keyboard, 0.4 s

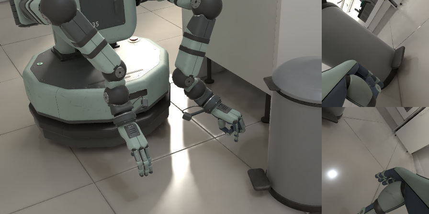R -103 797 1077, 0 100 0, 48 0 -88, 81, tips 13 -10 103, 18 89 104, 3 90 105, -11 90 102. L 185 832 1220, 31 94 -16, -75 34 57, 0, tips 18 -37 68, 15 -39 104, 5 -37 62, -9 -34 56. Camera 933, -3 50 87, 100 6 0

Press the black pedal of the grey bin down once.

L> a9 r6 w26 i2 e3 j2 index 1 2 -1
